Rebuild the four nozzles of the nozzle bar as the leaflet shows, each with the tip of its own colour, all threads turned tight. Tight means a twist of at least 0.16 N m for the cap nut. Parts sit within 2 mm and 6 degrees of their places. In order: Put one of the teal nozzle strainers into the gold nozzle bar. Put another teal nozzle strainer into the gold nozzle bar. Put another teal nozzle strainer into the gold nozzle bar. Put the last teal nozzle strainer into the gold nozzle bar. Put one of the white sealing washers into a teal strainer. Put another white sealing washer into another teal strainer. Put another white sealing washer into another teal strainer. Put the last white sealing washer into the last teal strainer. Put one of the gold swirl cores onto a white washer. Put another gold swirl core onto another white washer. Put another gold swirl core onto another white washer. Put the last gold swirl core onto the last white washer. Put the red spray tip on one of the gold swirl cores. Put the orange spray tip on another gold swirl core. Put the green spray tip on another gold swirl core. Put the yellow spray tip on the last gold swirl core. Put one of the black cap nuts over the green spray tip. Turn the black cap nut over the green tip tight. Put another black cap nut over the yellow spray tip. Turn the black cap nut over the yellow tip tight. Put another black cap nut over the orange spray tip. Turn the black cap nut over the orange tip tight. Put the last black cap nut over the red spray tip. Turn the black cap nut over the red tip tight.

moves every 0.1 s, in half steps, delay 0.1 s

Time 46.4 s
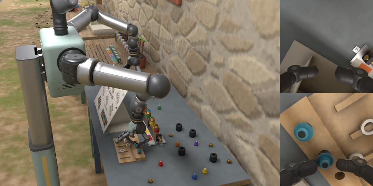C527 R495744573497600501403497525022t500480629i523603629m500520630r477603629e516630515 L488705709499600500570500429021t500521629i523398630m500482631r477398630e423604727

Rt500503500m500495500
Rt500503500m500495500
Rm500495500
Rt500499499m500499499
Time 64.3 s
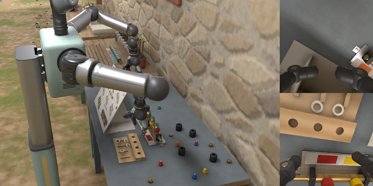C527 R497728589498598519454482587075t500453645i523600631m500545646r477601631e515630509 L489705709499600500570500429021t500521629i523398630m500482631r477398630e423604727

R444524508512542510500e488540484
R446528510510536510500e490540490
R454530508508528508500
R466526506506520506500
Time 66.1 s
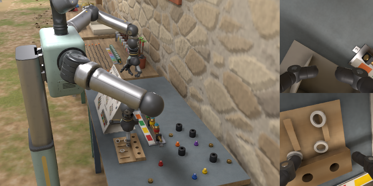C527 R483743591498595530491470595075t500453645i523600631m500545646r477601631e510646505 L489705709499600500570500429021t500521629i523398630m500482631r477398630e423604727

R500506496
R502504492
R498504490
R490502492
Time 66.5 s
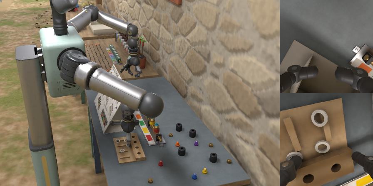C527 R484744591498595530491470595074t500454645i523600631m500545646r477601631e509646504 L488705709499600500570500429021t500521629i523398630m500482631r477398630e423604727

R486500490
R484500490t500499500
R484500492
R484500494
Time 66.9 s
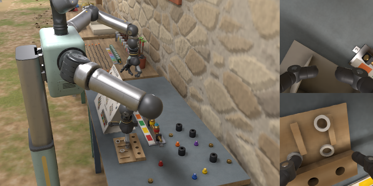C527 R481745589498595530491470595074t500454645i523600631m500545646r477601631e509647503 L488705709499600500570500429021t500521629i523398630m500482631r477398630e423604727

R484500494t500499500
R482500494t500498500e502498502
R480500494
R478500494
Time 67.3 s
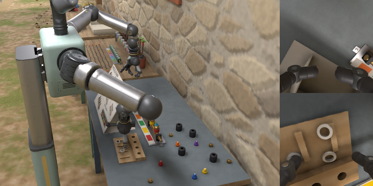C527 R478745588498595530491470595074t500454645i523600631m500545646r477601631e508647502 L489705709499600500570500429021t500521629i523398630m500482631r477398630e423604727

R476500492
R478500492
R480500494
R484500494
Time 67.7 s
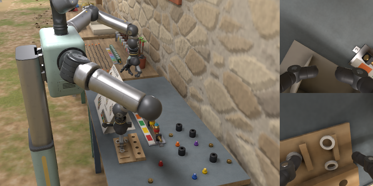C527 R473745587498595530491470595075t500453645i523600631m500545646r477601631e508648502 L488705709499600500570500429021t500521629i523398630m500482631r477398630e423604727

R488500496
R494498498
R498494498
R500486498
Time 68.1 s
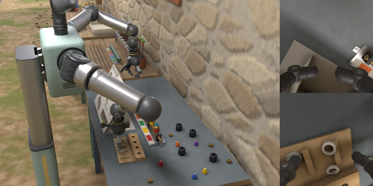C527 R471745586498596530491470595075t500452645i523600631m500545646r477601631e508649502 L488705709499600500570500429021t500521629i523398630m500482631r477398630e423604727

R498478498t500501500
R498474500
R498476500
R498484500
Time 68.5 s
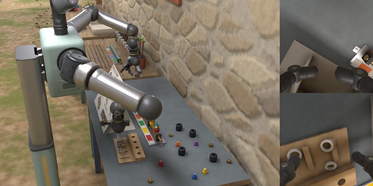C527 R471740586498595530491470595076t500452645i523600631m500545646r477601631e508647502 L488705709499600500570500429021t500521629i523398630m500482631r477398630e423604727

R500490498
hold
hold
hold
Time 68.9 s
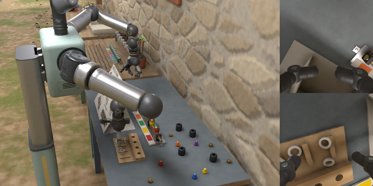C527 R471738586498595530491470595075t500453645i523600631m500545646r477601631e509646502 L489705709499600500570500429021t500521629i523398630m500482631r477398630e423604727

R498498498500498500500t500503499i500502498m500496497r500502498
R498496498498494498500t500506494m500493492
R498498496498490496500t500509489m500490488
R498500492498486496500t500511486m500490487
R500502490496480494500t500511488i500503497m500490491
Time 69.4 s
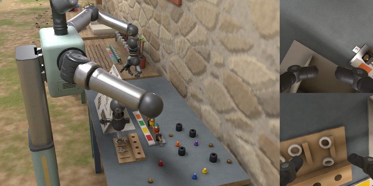C527 R471738586498596529487471595062t500458641i523599632m500538640r477600631e509645503 L488705709499600500570500429021t500521629i523398630m500482631r477398630e423604727

R500502488494472492500t500509492m500490495
R500504488494466490500m500490498e512488520
R500506488492460490500t500503499m500494500
R500506488492456490500t500502501m500496500
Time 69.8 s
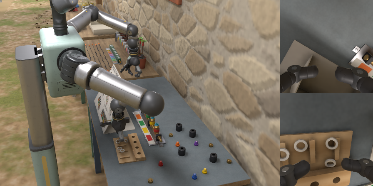C527 R471739583498597525466476591038t500470628i523599632m500526631r477600632e511644505 L488705709499600500570500429021t500521629i523398630m500482631r477398630e423604727

R500506488492454490500t500505502
R498506488492454492500t500506501m500498499
R500506488492454492500t500508499i500501499m500495498r500500499
R500506490492454492500t500502500i500504497m500499500r500503498
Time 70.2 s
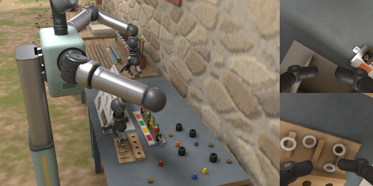C527 R472740581497598518436484575031t500474629i523599632m500522631r477600632e513643510 L488705709499600500570500429021t500521629i523398630m500482631r477398630e423604727

R500506490490456494500t500499500m500499500
R500506490490454494500t500499500m500502501e514490532
R500506488492454496500r500504496e508490528
R500508488492454496500e508492526
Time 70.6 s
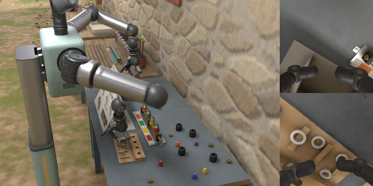C527 R472742579497599510413492549027t500476629i523602630m500520630r477600631e515642517 L488705709499600500570500429021t500521629i523398630m500482631r477398630e423604727

R500508488492456496500
R498508490494460498500
R498508490494464500500r500504496
R500508490494472500500r500504496
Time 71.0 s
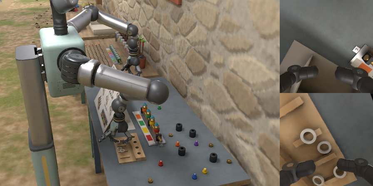C527 R472744577497600504402496518027t500476629i523603629m500521631r477600632e516641522 L488705709499600500570500429021t500521629i523398630m500482631r477398630e423604727

R500506492496480500500
R498504496498488500500
R498502496498492500500
hold
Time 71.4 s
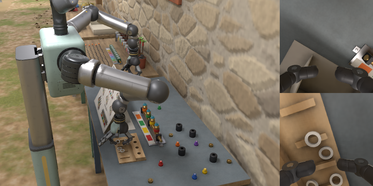C527 R472745575497600500400497501027t500476628i523603629m500521631r477600632e516641524 L488705709499600500570500429021t500521629i523398630m500482631r477398630e423604727

hold
hold
R498508500502500498500
R498520500
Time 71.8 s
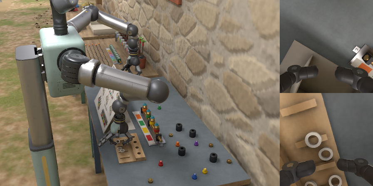C527 R472746575497600499400497499027t500476628i523603629m500521631r477600632e516641525 L488705709499600500570500429021t500521629i523398630m500482631r477398630e423604727

R496526500
R498526500
R498520498
R498512498
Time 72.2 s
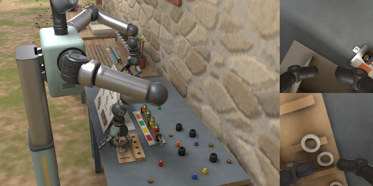C527 R472751576497600500400497499027t500476628i523603629m500521631r477600632e515645525 L488705709499600500570500429021t500521629i523398630m500482631r477398630e423604727

hold
hold
Rt500501501m500498500r500503497
Rt500505501m500495500
hold
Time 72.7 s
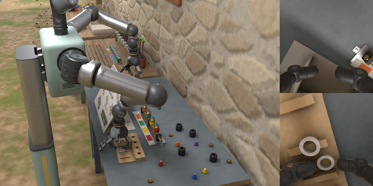C527 R472752576498600500400498499026t500477628i523603629m500521631r477600632e515646525 L488705709499600500570500429021t500521629i523398630m500482631r477398630e423604727

Rm500495500r500503497
Rt500503500m500495500
Rt500498500m500499500
Rt500500499i500498502m500496498r500502498
Rt500501498i500494505m500495497r500498501
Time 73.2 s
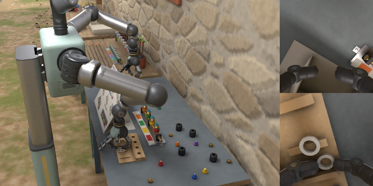C527 R472752576497600500400497499019t500480629i523603629m500516631r477599632e515646525 L488705709499600500570500429021t500521629i523398630m500482631r477398630e423604727

Rt500503499m500494498r500496503
Ri500494505m500496498r500496503
Ri500494505r500498502
Ri500494505
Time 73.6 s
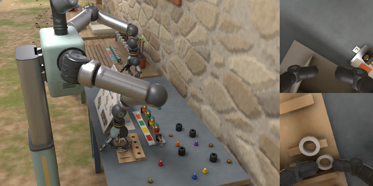C527 R472752576497600500400497499018t500480628i523597634m500515630r477592638e515646525 L488705709499600500570500429021t500521629i523398630m500482631r477398630e423604727

Rt500503499i500494504r500501500
R498498498i500497502
R500490498
R502478500t500503499i500498501m500495499
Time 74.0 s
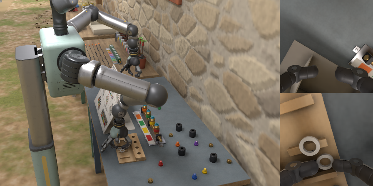C527 R472752576497600500400497499017t500480628i523590639m500515630r477591638e515646524 L488705709499600500570500429021t500521629i523398630m500482631r477398630e423604727

R514464508e510468504
R532454518e512456508
R552448532t500504499i500497502m500495498e512450508
R568448542e512446510
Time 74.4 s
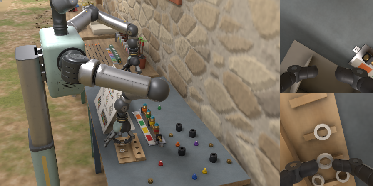C527 R477744579497600500400497499017t500480629i523588640m500515631r477591639e517639525 L488705709499600500570500429021t500521629i523398630m500482631r477398630e423604727

R578450550
R580454550
R580456552 L498498498
R578458554
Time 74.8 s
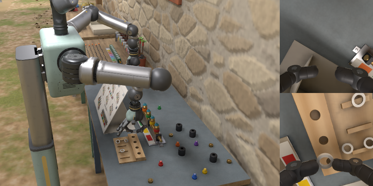C527 R494733590497600500400497499017t500481629i523586642m500515631r477590639e519629528 L489705709499600500570500429021t500521629i523398630m500482631r477398630e423604727

R576462558
R572464562
R560470564e502476558
R544478562
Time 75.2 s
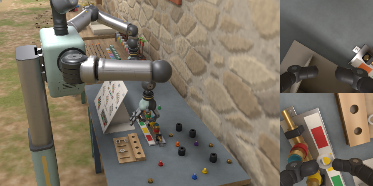C527 R511725603497600500400497499017t500481629i523586642m500515631r477590639e520623536 L488705709499600500570500429021t500521629i523398630m500482631r477398630e423604727

R530486566
R516494566
R508506560
R504514548500502500500
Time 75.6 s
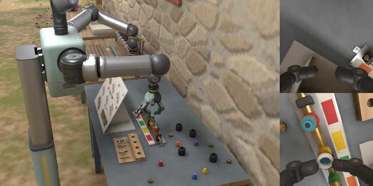C527 R517723618497600500400497499017t500481629i523586642m500515631r477590639e519621549 L488705709499600500570500429021t500521629i523398630m500482631r477398630e423604727

R502516528
R500512510
R500506498
hold
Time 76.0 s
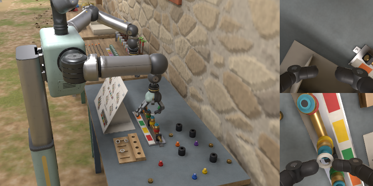C527 R518726624497600500400497500017t500481629i523586642m500515631r477590639e517623557 L488705709499600500570500429021t500521629i523398630m500482631r477398630e423604727

hold
hold
R498502500504500498500
R498506500506500498500
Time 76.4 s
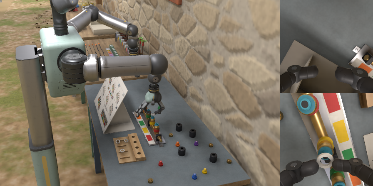C527 R518727624497600500400497500017t500481629i523586642m500515631r477590639e517624557 L488705709500600500570500429021t500521629i523398630m500482631r477398630e423604727

R498508498506500498500
R498510498508500498500
R496514498
R498516498
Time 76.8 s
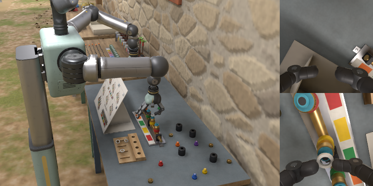C527 R518729624498600505400498500017t500481629i523586642m500515631r477590639e518625554 L488705709499600500570500429021t500521629i523398630m500482631r477398630e423604727

R500514498
R498508498
R498502498
R498500498
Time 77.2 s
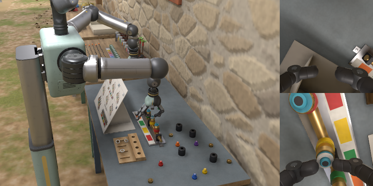C527 R517732624499600505400499500017t500481629i523586642m500515631r477590639e517627554 L488705709499600500570500429021t500521629i523398630m500482631r477398630e423604727

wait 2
Rt500502499m500497499r500501500
Rt500500501m500499500
Rt500499500m500501500
hold
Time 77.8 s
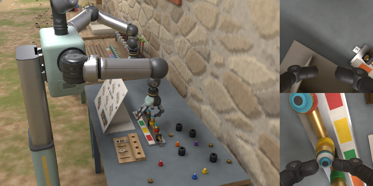C527 R517732624499600505400499500017t500481629i523586642m500515631r477590639e517627554 L488705709499600500570500429021t500521629i523398630m500482631r477398630e423604727

Rt500498500m500502500
Rt500498500m500502500
Rt500496500i500502499m500504500r500501499
Rt500498500i500509494m500504500r500506496
Ri500510493r500509493
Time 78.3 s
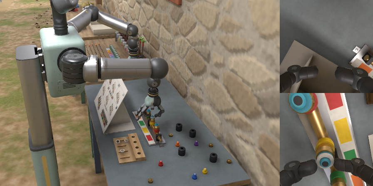C527 R517732624498600505400498500023t500478629i523587641m500518631r477591638e517627554 L488705709499600500570500429021t500521629i523398630m500482631r477398630e423604727

Ri500512491r500509493
R498492498r500506495
R498482498i500507494
R498470492500494498500t500498500m500503500
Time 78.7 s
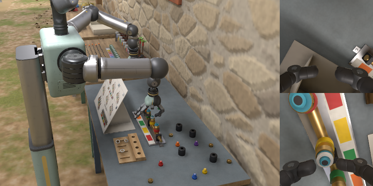C527 R517731624498600505400498500026t500477629i523599632m500521631r477599632e517627554 L488705709499600500570500429021t500521629i523398630m500482631r477398630e423604727

R496456484498484498500t500495500m500506500r500502498
R492454474496478500500t500491501i500503497m500509500
R488462462494474500500t500489502m500511502
R484474452492470500500t500487506m500512506r500502498e502470484
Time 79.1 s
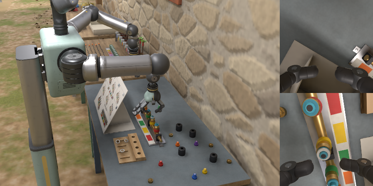C527 R516722621499600503401499487037t500472630i523600631m500527631r477601631e518621551 L488705709499600500570500429021t500521629i523398630m500482631r477398630e423604727

R484484444492464500500t500487511m500512511r500503497e502470480
R482492442492462500500t500489513m500511513
R480496440490460500500t500491510m500508509
R478500446490460502500m500505505
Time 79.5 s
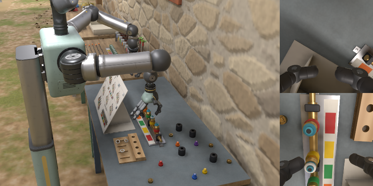C527 R513720609499600497408498461067t500458641i523600631m500542643r477600631e519615546 L488705709499600500570500429021t500521629i523398630m500482631r477398630e423604727

R476504450490460502500
R474504456492462504500
R470506458492462504500
R466508458490460504500
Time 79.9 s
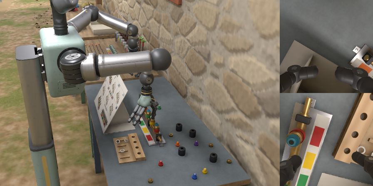C527 R507720599499600490424493435075t500453645i523600631m500545646r477600631e519613543 L488705709499600500570500429021t500521629i523398630m500482631r477398630e423604727

R462510460490460506500t500499500
R458514464490458506500t500499500
R454516468490458506500
R450518470490458508500
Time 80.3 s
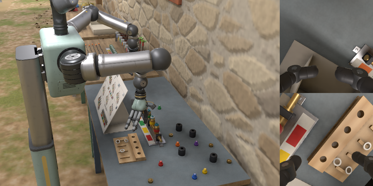C527 R499723590500598483449485415075t500453645i523600631m500545646r477600631e519613544 L488705709499600500570500429021t500521629i523398630m500482631r477398630e423604727

R446520472490458510500e496512532
R444526472490458510500e494514540
R444534472490458510500
R452538476492464510500
